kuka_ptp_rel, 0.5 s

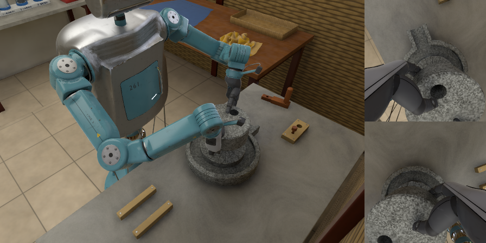R joints 67 15 -48 85 76 -98 131, 496 18 200, -25 87 -42, 11 -41 -91, 80, tips 14 19 125, 22 119 118, 4 110 124. L joints 49 41 -34 119 75 -95 163, 463 121 203, 25 -87 -42, 14 -40 91, 78, tips 16 -22 124, 22 -118 118, 4 -111 124. Torso joints 292. Base. Camera 788 -560 863, -45 56 -69, 79 62 -1

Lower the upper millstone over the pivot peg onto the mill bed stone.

R: PTP_REL {A1 -1.68, A2 -0.11, A3 -0.92, A4 -0.03, A5 -1.78, A6 1.69, A7 -0.18}
R: GRIP(65.3)
L: PTP_REL {A1 -2.58, A2 0.72, A3 -0.41, A4 -0.67, A5 -1.80, A6 2.45, A7 -2.85}
L: GRIP(63.0)
